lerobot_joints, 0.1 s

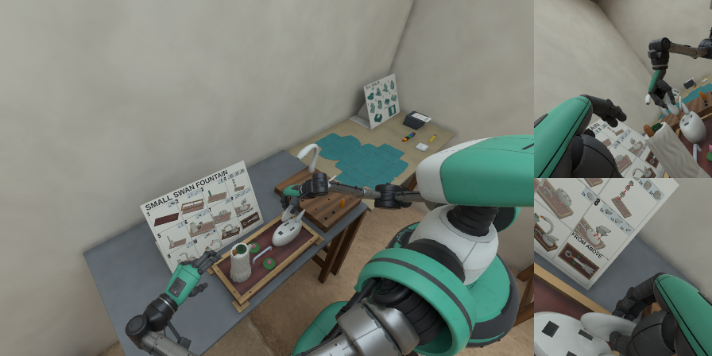R joints 45 14 -53 105 13 -99 56, 482 10 117, -3 0 -100, 100 -4 -3, 11, tips 15 33 124, 23 59 125, 6 59 125, -10 43 56, -22 42 51. L joints 36 65 -36 54 160 -94 -103, 453 400 159, 20 -74 -64, -17 62 -77, 83, tips 15 2 125, 24 -96 126, 7 -96 125, -10 -41 66, -22 -39 59. Torso joints 312. Base. Camera 81 559 889, 52 -53 -67, -69 -72 4
{"right_j1.pos": 45.2, "right_j2.pos": 13.6, "right_j3.pos": -52.8, "right_j4.pos": 105.0, "right_j5.pos": 13.0, "right_j6.pos": -98.8, "right_j7.pos": 56.4, "right_grip.pos": 11, "right_thumb_x.pos": 14.8, "right_thumb_y.pos": 33.4, "right_thumb_z.pos": 123.9, "right_index_x.pos": 23.4, "right_index_y.pos": 59.0, "right_index_z.pos": 125.2, "right_middle_x.pos": 6.0, "right_middle_y.pos": 59.0, "right_middle_z.pos": 125.1, "right_ring_x.pos": -10.5, "right_ring_y.pos": 42.6, "right_ring_z.pos": 55.6, "right_little_x.pos": -22.2, "right_little_y.pos": 41.9, "right_little_z.pos": 50.5, "left_j1.pos": 35.7, "left_j2.pos": 64.8, "left_j3.pos": -36.3, "left_j4.pos": 53.9, "left_j5.pos": 159.6, "left_j6.pos": -93.8, "left_j7.pos": -103.2, "left_grip.pos": 86, "left_thumb_x.pos": 14.7, "left_thumb_y.pos": 2.2, "left_thumb_z.pos": 124.5, "left_index_x.pos": 23.7, "left_index_y.pos": -95.5, "left_index_z.pos": 125.8, "left_middle_x.pos": 6.6, "left_middle_y.pos": -95.6, "left_middle_z.pos": 125.4, "left_ring_x.pos": -9.7, "left_ring_y.pos": -40.7, "left_ring_z.pos": 66.1, "left_little_x.pos": -21.6, "left_little_y.pos": -38.8, "left_little_z.pos": 59.0, "t1.pos": 312.0, "forward.pos": 0.0, "left.pos": 0.0, "turn_left.pos": 0.0}

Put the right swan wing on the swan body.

{"right_j1.pos": 44.5, "right_j2.pos": 13.8, "right_j3.pos": -53.1, "right_j4.pos": 104.8, "right_j5.pos": 12.6, "right_j6.pos": -97.9, "right_j7.pos": 56.6, "right_grip.pos": 0, "right_thumb_x.pos": 16.7, "right_thumb_y.pos": 46.3, "right_thumb_z.pos": 119.6, "right_index_x.pos": 22.8, "right_index_y.pos": 53.9, "right_index_z.pos": 123.6, "right_middle_x.pos": 5.7, "right_middle_y.pos": 52.3, "right_middle_z.pos": 122.2, "right_ring_x.pos": -10.7, "right_ring_y.pos": 42.8, "right_ring_z.pos": 55.5, "right_little_x.pos": -21.8, "right_little_y.pos": 41.9, "right_little_z.pos": 50.4, "left_j1.pos": 35.7, "left_j2.pos": 64.8, "left_j3.pos": -36.3, "left_j4.pos": 53.8, "left_j5.pos": 159.7, "left_j6.pos": -93.9, "left_j7.pos": -103.2, "left_grip.pos": 86, "left_thumb_x.pos": 14.8, "left_thumb_y.pos": 2.1, "left_thumb_z.pos": 124.5, "left_index_x.pos": 23.6, "left_index_y.pos": -95.4, "left_index_z.pos": 125.9, "left_middle_x.pos": 6.5, "left_middle_y.pos": -96.0, "left_middle_z.pos": 125.3, "left_ring_x.pos": -9.7, "left_ring_y.pos": -40.7, "left_ring_z.pos": 65.7, "left_little_x.pos": -21.4, "left_little_y.pos": -38.8, "left_little_z.pos": 59.0, "t1.pos": 312.1, "forward.pos": -0.1, "left.pos": 0.0, "turn_left.pos": 0.0}
